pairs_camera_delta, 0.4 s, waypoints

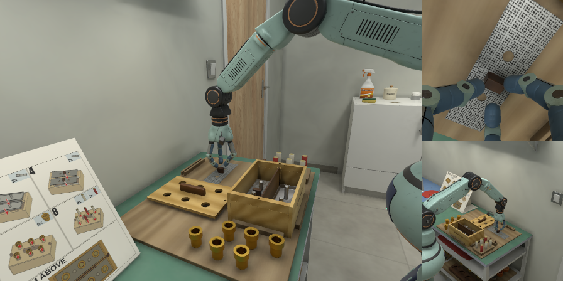R 38 84 877, 4 95 30, -88 -11 47, 26, tips 0 -18 145, 20 11 147, -19 11 147. Base. Camera 399, -5 -95 -30

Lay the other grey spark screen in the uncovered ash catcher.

position x=+1 y=+9 z=+3 grip=+18 thumb thumb_x=+0 thumb_y=-28 thumb_z=+5 index index_x=+0 index_y=+0 index_z=+0 middle middle_x=+0 middle_y=+0 middle_z=+0 | base forward=+0 left=+0 turn_left=+0.0
